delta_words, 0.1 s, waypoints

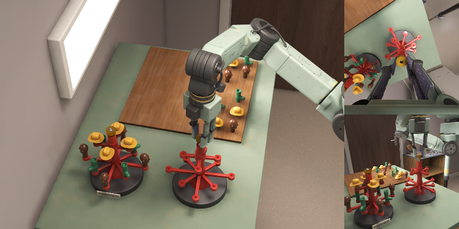R 58 1099 1007, 0 100 1, 76 1 -65, 26. Base. Camera 1320, -1 71 70, 100 2 0

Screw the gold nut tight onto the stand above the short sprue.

R down 8 tipaway 0 close 26 B500500500
